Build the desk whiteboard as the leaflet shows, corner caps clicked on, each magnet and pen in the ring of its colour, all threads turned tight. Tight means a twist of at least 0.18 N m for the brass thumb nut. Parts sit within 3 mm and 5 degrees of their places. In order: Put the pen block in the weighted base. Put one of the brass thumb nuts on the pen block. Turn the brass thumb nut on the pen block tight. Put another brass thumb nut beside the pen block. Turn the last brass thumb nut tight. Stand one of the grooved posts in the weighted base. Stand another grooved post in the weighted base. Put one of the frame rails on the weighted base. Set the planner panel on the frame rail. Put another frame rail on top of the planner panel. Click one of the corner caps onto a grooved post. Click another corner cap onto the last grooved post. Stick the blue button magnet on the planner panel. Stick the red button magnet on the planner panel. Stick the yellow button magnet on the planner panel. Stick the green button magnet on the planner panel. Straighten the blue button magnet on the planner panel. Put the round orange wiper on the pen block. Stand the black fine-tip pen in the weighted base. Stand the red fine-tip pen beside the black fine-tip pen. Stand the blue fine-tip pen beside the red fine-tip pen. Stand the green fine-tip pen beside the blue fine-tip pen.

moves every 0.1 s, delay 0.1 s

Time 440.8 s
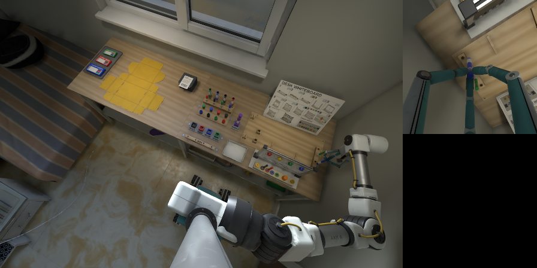C568 R683751312501600500498500600008t500491700i509505700m490506701e641676229

R450435497500511501500
R449437488500513501500
R445446479500516501500
R440458475500516501500
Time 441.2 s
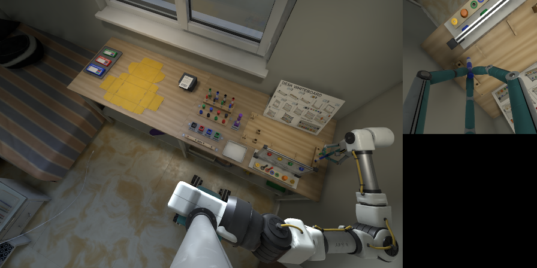C568 R664727310501600501513499599008t500491700i509505700m490506701e642668221

R433477475500515501500
R428494479500513501500
R427514484500511502500
R430531489500510502500
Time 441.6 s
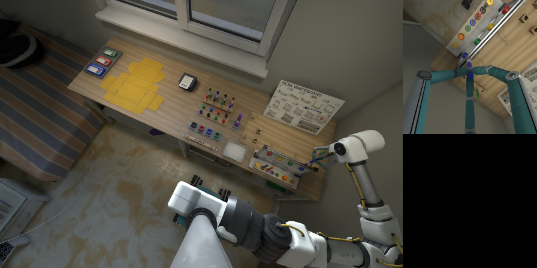C568 R644722304502600501528498596008t500491700i509505700m490506701e642663213

R439548493500510502500e498505493
R449560495500512501500e497514498
R462569497500513501500e497518499
R472574498501514501500e495525500
